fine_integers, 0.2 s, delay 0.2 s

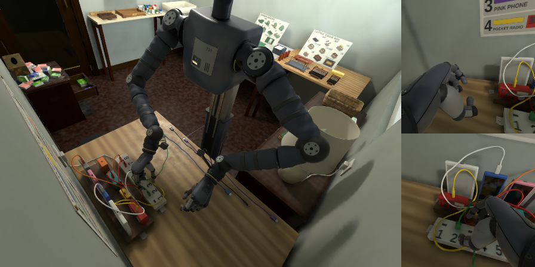R 511 109 83, 11 49 -87, 99 -10 7, 26, tips 15 19 124, 15 75 126, 7 44 74, -10 41 66, -21 39 62. L 479 294 143, 57 -33 -75, -77 -53 -36, 18, tips 17 -24 107, 17 -70 108, 6 -44 74, -10 -40 66, -21 -39 60. Base. Camera 708 497 856, -56 -42 -72, -69 71 12
51143,10875,8316,-20376,-18863,-6129,2565,1489,1872,12393,1503,7476,12563,659,4398,7426,-1010,4055,6594,-2085,3901,6207,47894,29402,14310,-24962,15206,-10978,1805,1693,-2384,10654,1712,-7014,10782,629,-4364,7428,-1003,-4038,6597,-2110,-3892,5979,0,0,0

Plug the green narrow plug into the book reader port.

48702,8075,12259,-20363,-18854,-6130,2610,1503,1880,12395,1502,7472,12507,659,4401,7439,-1013,4053,6589,-2086,3903,6010,47863,29360,14310,-24962,15204,-10971,1791,1690,-2372,10688,1734,-7040,10777,629,-4377,7425,-1007,-4045,6589,-2094,-3931,5962,2,1,-4
